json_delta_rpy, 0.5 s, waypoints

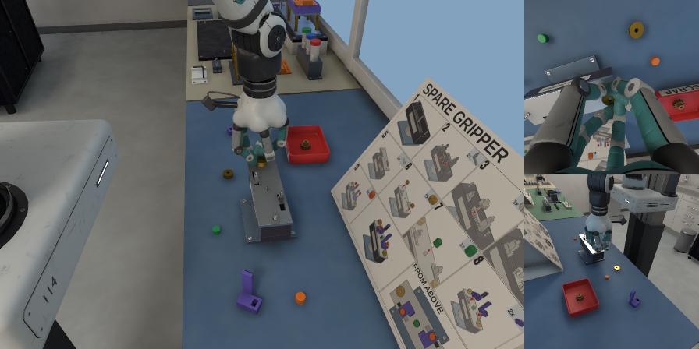R 393 332 100, 1 0 -100, 91 42 1, 14, tips 0 -17 146, 8 -13 144, 15 -4 139, 11 7 136, -7 16 138. Camera 364 -261 548, 4 77 -64, 100 -6 0

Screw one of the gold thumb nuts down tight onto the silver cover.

{"arm": {"position": {"x": 2.9, "y": -3.6, "z": -2.5}, "rotation": {"roll": -0.2, "pitch": 0.3, "yaw": -0.2}, "grip": 0.22, "thumb": {"thumb_x": 0.0, "thumb_y": -9.4, "thumb_z": -0.1}, "index": {"index_x": 16.2, "index_y": 4.6, "index_z": 2.5}, "middle": {"middle_x": 1.9, "middle_y": 22.6, "middle_z": 7.4}, "ring": {"ring_x": -23.5, "ring_y": 14.7, "ring_z": 10.6}, "little": {"little_x": -25.4, "little_y": -26.6, "little_z": 9.2}}}
